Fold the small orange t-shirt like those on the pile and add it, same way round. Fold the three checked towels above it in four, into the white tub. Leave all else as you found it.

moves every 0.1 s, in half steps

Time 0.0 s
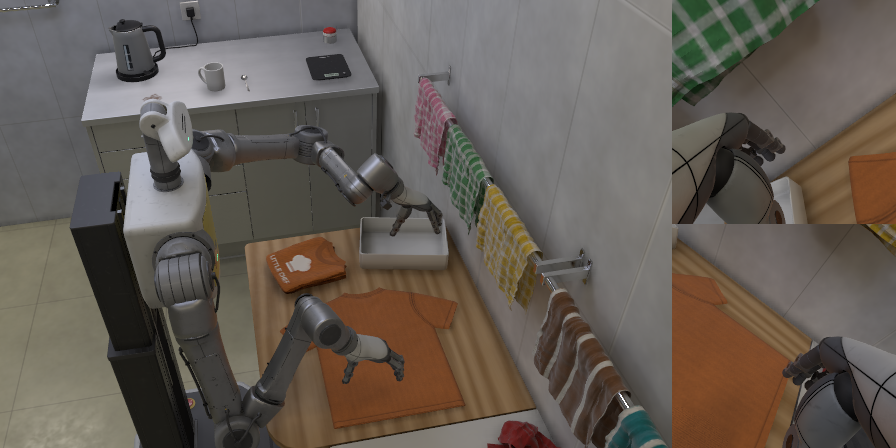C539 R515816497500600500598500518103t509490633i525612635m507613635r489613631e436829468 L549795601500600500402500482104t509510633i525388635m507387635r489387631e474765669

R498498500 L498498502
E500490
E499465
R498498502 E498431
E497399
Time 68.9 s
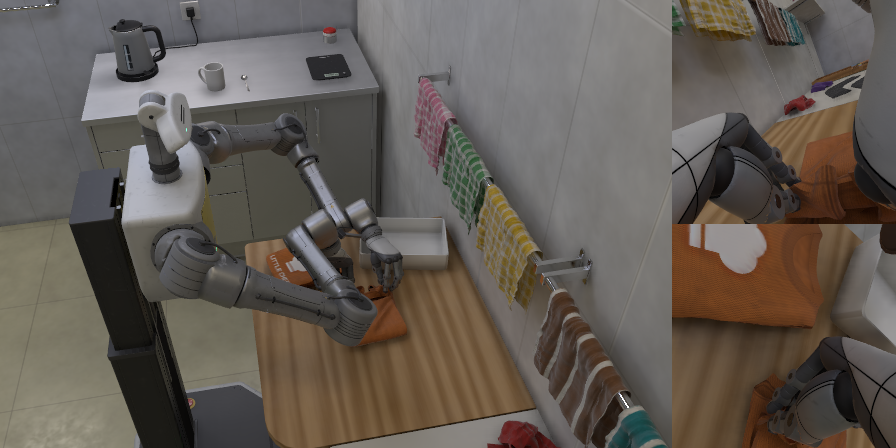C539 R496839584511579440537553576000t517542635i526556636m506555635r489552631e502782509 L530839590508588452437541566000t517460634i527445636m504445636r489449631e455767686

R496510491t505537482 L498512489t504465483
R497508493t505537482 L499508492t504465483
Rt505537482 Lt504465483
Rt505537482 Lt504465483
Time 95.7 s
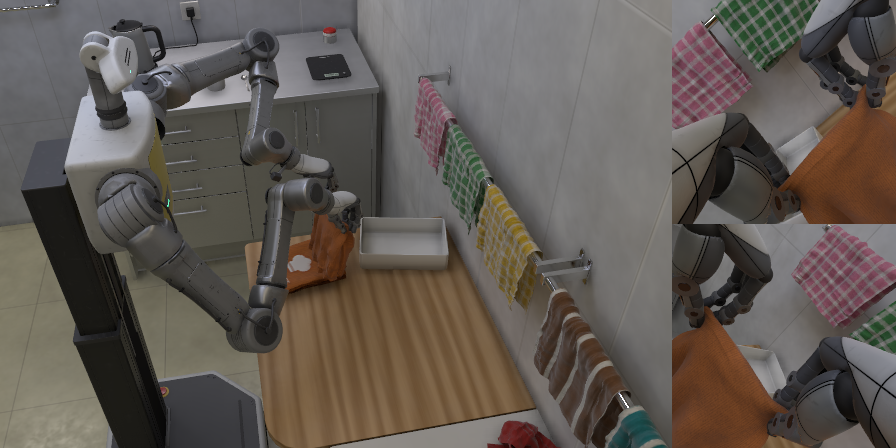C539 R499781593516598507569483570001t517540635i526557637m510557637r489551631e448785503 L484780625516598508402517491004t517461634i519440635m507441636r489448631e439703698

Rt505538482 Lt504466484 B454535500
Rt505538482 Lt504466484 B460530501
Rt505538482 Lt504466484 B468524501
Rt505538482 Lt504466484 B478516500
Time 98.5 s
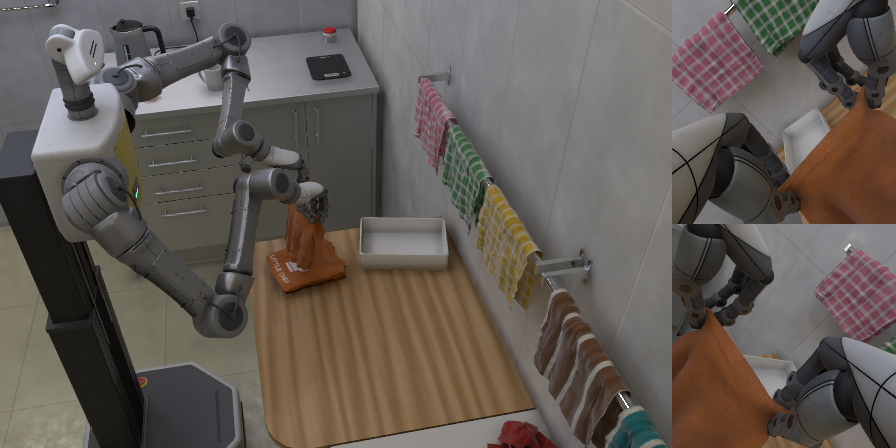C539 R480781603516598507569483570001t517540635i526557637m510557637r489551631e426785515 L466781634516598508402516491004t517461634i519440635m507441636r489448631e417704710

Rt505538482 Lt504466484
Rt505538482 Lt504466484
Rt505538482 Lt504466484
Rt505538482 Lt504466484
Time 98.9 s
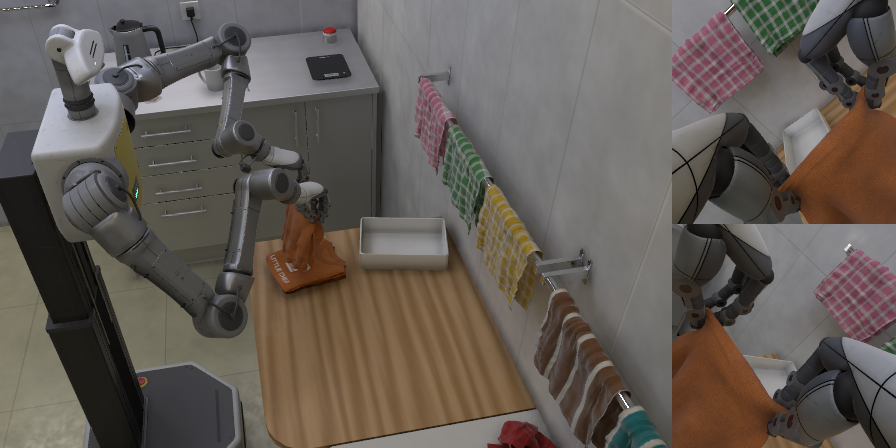C539 R480781603516598507569483570001t517540635i526557637m510557637r489551631e426785515 L465781634516598508402516491004t517461634i519440635m507441636r489448631e417704710

Rt505538482 Lt504466484
Rt505538482 Lt504466484
Rt505538482 Lt504466484
Rt505538482 Lt504466484
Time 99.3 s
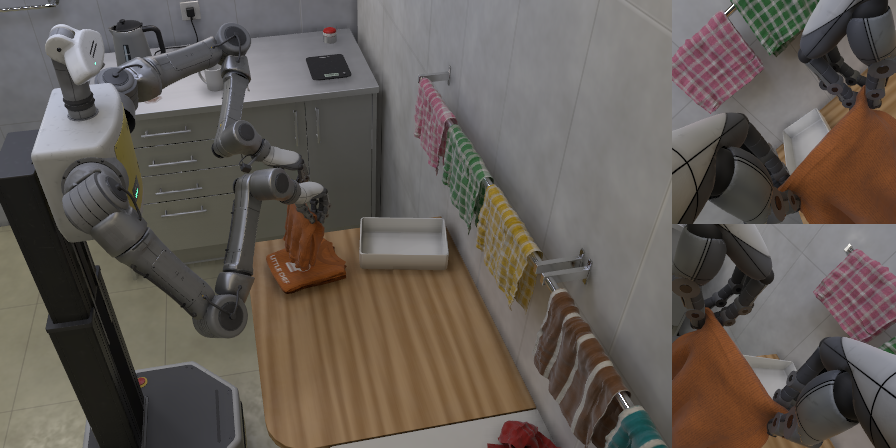C539 R480781603516598507569483570001t517540635i526557637m510557637r489551631e426785515 L466781634516598508402516491004t517461634i519440635m507441636r489448631e417704710

Rt505538482 Lt504466484
Rt505538482 Lt504466484
Rt505538482 Lt504466484
Rt505538482 Lt504466484
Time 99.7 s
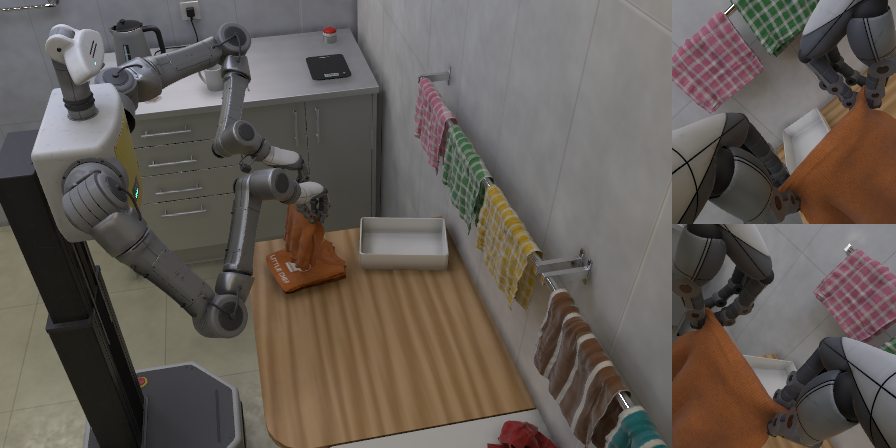C539 R480781603516598507569483570001t517540635i526557637m510557637r489551631e426785515 L465781634516598508402516491004t517461634i519440635m507441636r489448631e417704710

Rt505538482 Lt504466484
Rt505538482 Lt504466484
Rt505538482 Lt504466484
Rt505538482 Lt504466484
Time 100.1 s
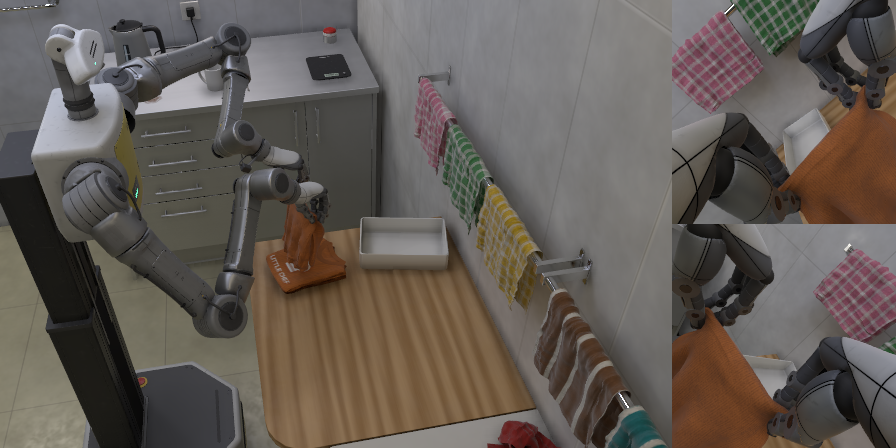C539 R480781603516598507569483570001t517540635i526557637m510557637r489551631e426785515 L465781634516598508402516491004t517461634i519440635m507441636r489448631e417704710

Rt505538482 Lt504466484
Rt505538482 Lt504466484
Rt505538482 Lt504466484
Rt505538482 Lt504466484
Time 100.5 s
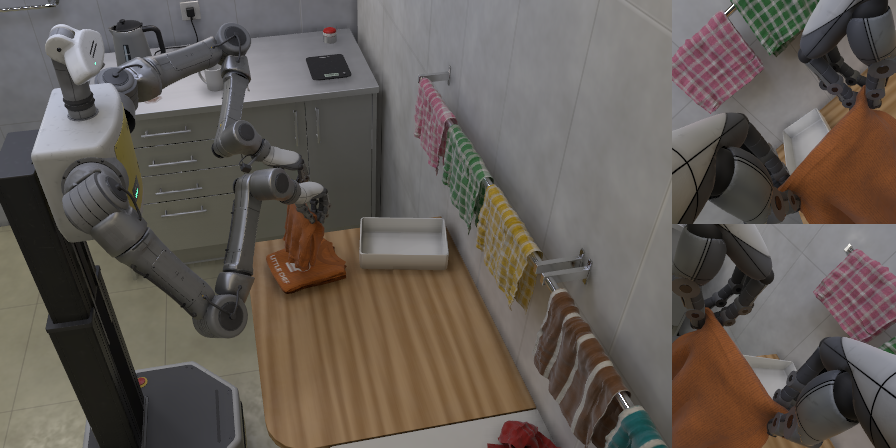C539 R480781603516598507569483570001t517540635i526557637m510557637r489551631e426785515 L466781634516598508402516491004t517461634i519440635m507441636r489448631e417704710

Rt505538482 Lt504466484
Rt505538482 Lt504466484
Rt505538482 Lt504466484
R502498498t505538482 L500500502t504466484
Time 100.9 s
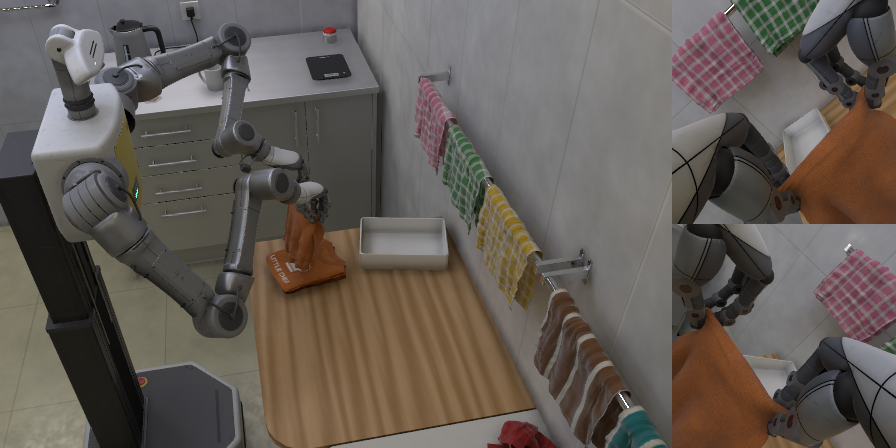C539 R480781603516598507569483570001t517540635i526557637m510557637r489551631e426785515 L466781634516598508402516491004t517461634i519440635m507441636r489448631e417704710

R506498503500500498500t505538482 L503498505500500498500t504466484
R513498508503500496500t505538482 L510498512503500496500t504466484
R517498515503500494500t505538482 L517498517503500494500t504466484
R525498519503500492500t505538482 L522498522503500492500t504466484
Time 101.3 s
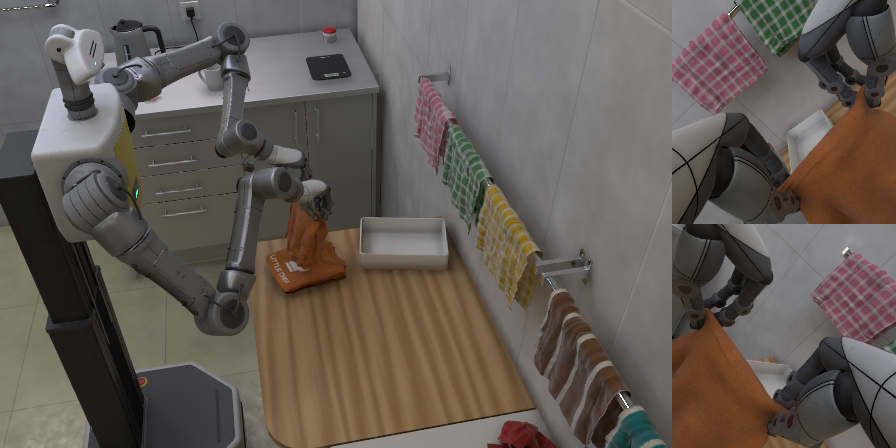C539 R483781606519598509568481570001t517540635i526557637m510557637r489551631e427785516 L469781637518598509402519491004t517461634i519440635m507441636r489448631e416704711

R530498524504500491500t505538482 L526498525504500491500t504466484
R532498524506500489500t505538482 L529498528504500489500t504466484
R534498525506500489500t505538482 L532498526504500489500t504466484e495496507
R534498523506498489500t505538482 L532498526506500489500t504466484
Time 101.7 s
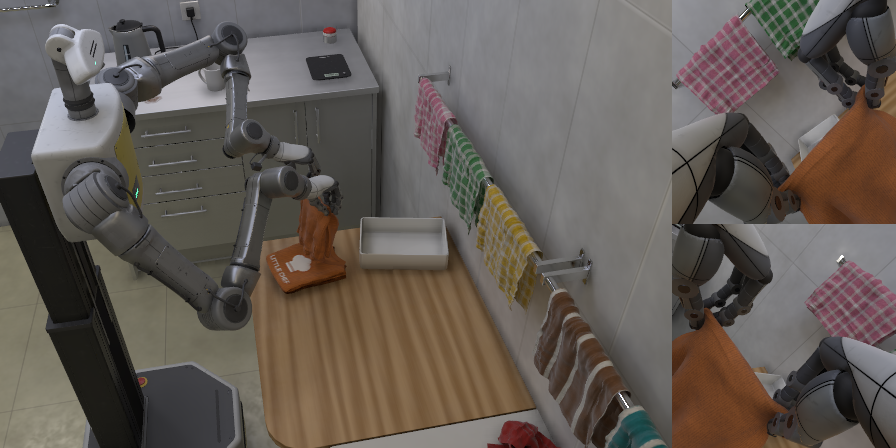C539 R490781612525596512567474570001t517540635i526557637m510557637r489551631e428784519 L475781643525596512404526491004t517460634i519440635m507441636r489448631e414704713

R535498521506498491500t505538482 L532498524506500491500t504466484
R535500519506500489500t505538482 L534500523506500491500t504466484
R537500519506500487500t505538482 L535498521506500487500t504466484
R537500519506500487500t505538482 L533500520506500487500t504466484
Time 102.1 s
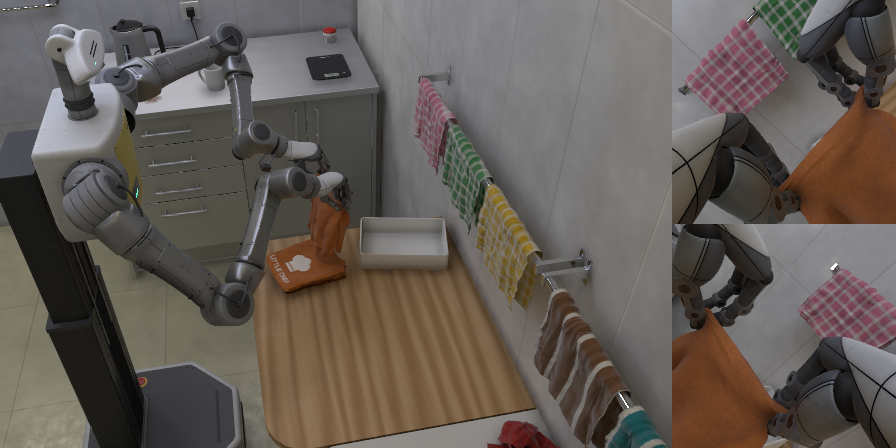C539 R498781617532593516564466569001t517540635i526557637m510557637r489551631e429783522 L483781648532593516406534493004t517460634i519440635m507441636r489448631e413705713

R536502517506500487500t505538482 L533504520507500485500t504466484
R536506515507500485500t505538482 L535506519507500485500t504466484e505516495
R538508513509500483500t505538482 L538508517507500485500t504466484e507516493
R537510511509500485500t505538482e496502509 L536508515507502485500t504466484e507516493
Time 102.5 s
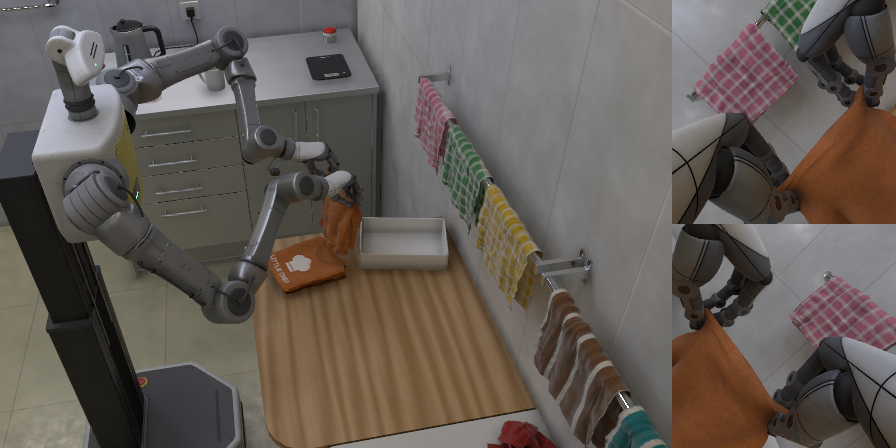C539 R506782621541589520560457567001t517540635i526557637m510557637r489551631e429784524 L491783652541589520410543494004t517460634i519439635m507441637r489448631e414708712

R533508508506500487500t505538482e502492502 L532508514506502487500t504466484
R527504507506500489500t505538482e507484495 L524504511506500489500t504466484
R520508504504500491500t505538482e514492492 L517506507504500491500t504466484
R512504500503500494500t505538482e511492494 L512502502t504466484r500501500
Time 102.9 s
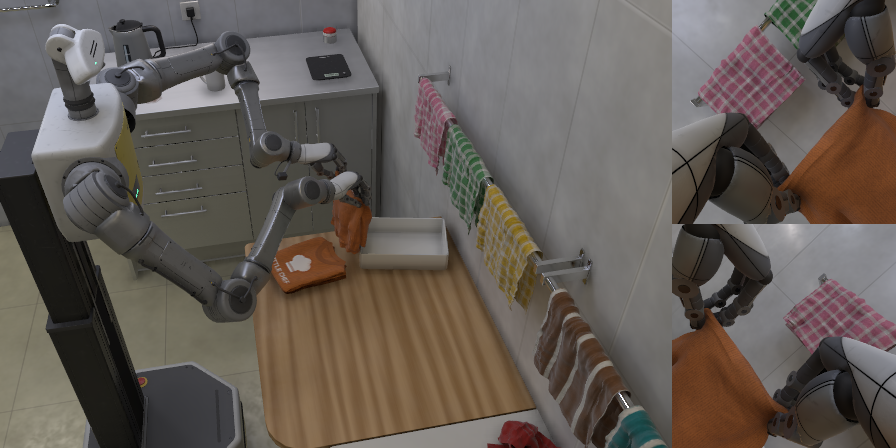C539 R512784623547585523557451566001t517540635i526557637m510557638r489551631e430782524 L497784655547585523413550496004t517460634i519439636m507441637r489448631e415710711

Rt505538482e507494495 L504500501t504466484
Rt505538482 Lt504466484
Rt505538482 Lt504466484
R501498494t505538482 Lt504466484
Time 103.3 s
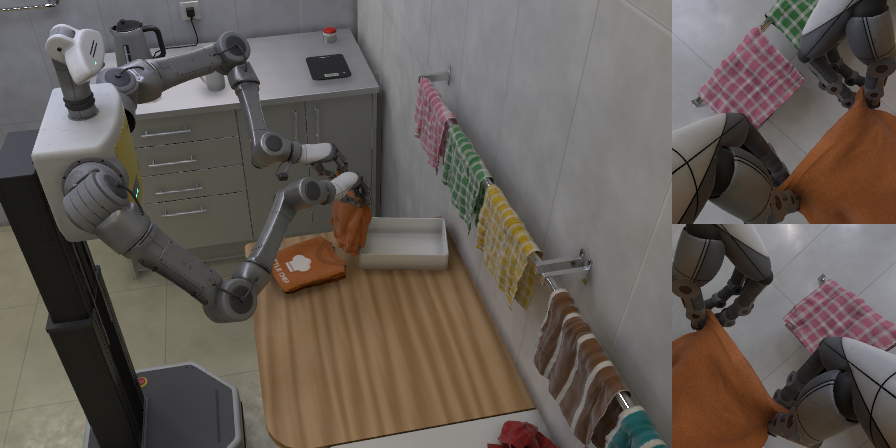C539 R512784623547585523557450566001t517540635i526557637m510557638r489551631e431782524 L497784655548585523413550496004t517460634i519439636m507441637r489448631e415711711

Rt505538482 Lt504466484
Rt505538482 Lt504466484
Rt505538482 Lt504466484
Rt505538482 Lt504466484
Rt505538482 Lt504466484
Rt505538482 Lt504466484
Rt505538482 Lt504466484
Rt505538482 Lt504466484
Rt505538482 Lt504466484
Rt505538482 Lt504466484
Rt505538482 Lt504466484
Rt505538482 Lt504466484
Rt505538482 Lt504466484
Rt505538482 Lt504466484
Rt505538482 Lt504466484
Rt505538482 Lt504466484
Rt505538482 Lt504466484
Rt505538482 Lt504466484
Rt505538482 Lt504466484
Rt505538482 Lt504466484
Rt505538482 Lt504467484
Rt505538482 Lt504467484
Rt505538482 Lt504466484
Rt505538482 Lt504467484
Rt505538482 Lt504467484
Rt505538482 Lt504467484
Rt505538482 Lt504467484
R501504496t505538482 L498504498t504467484
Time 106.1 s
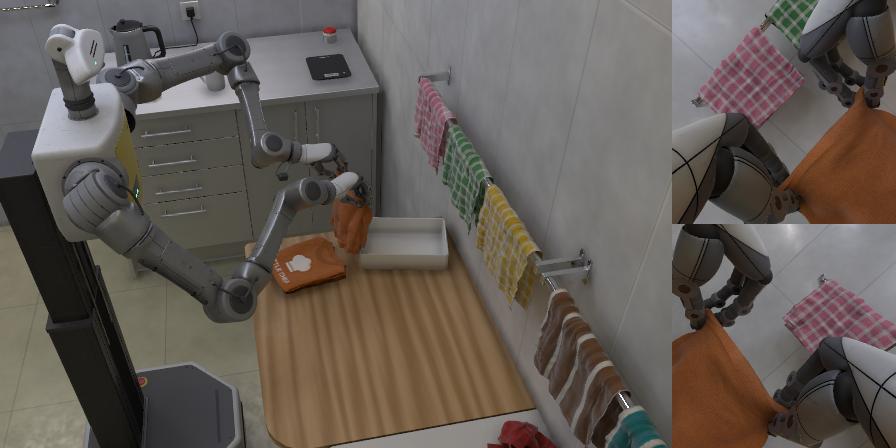C539 R512784623547585523557450566001t517540635i526557637m510557638r489551631e431782524 L497784655548585522413550496004t517460634i519439636m507440637r489449631e415711711

R499510494500502498500t505538482 L498510498502500498500t504467484
R497518493t505538482 L496518497t504467484
R496524491t505538482 L492524499t504467484
R494526491502500498500t505538482 L491526496502500498500t504467484
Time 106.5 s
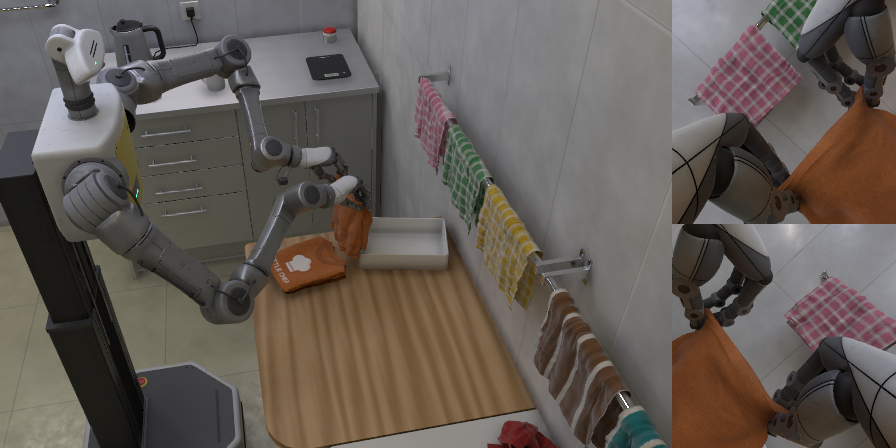C539 R512787623548585523557450565001t517540635i526557637m510557638r489551631e428783524 L497787654548584523414550496004t517460634i519439636m507440637r489449631e415714711

R492526490503500496500t505538482 L487526495t504467484
R490522488t505538482 L483520493500500498500t504467484
R486514485t505538482 L481514492t504467484e503514494
R481510484t505538482 L477510490502500498500t504467484e505510493
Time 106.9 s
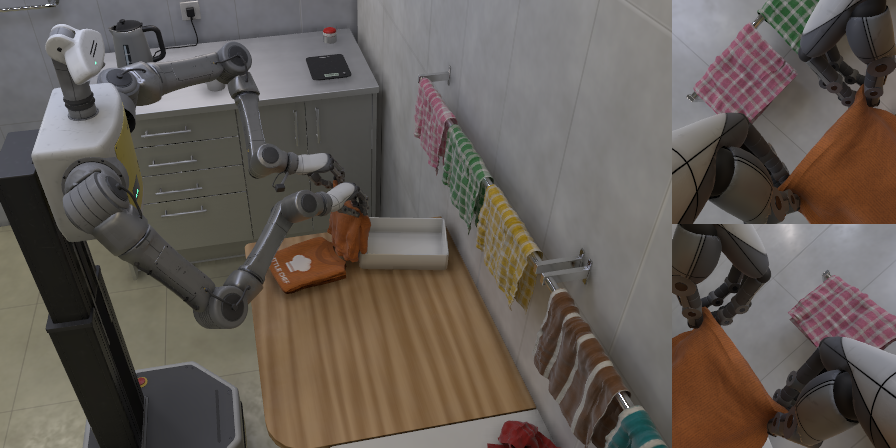C539 R510791622550584524556448565001t517540635i526557637m510557638r489551631e424786523 L494791653549584523414551496004t517460634i519439636m507440637r489449631e415718710

R475508481500500498500t505538482 L472508487502500498500t504467484e503512494
R469506480t505538482 L466504484t504467484e501514496
R465506479t505538482 L464504483t504467484e498516498
R465506479t505538482 L464506483t504467484e501516494
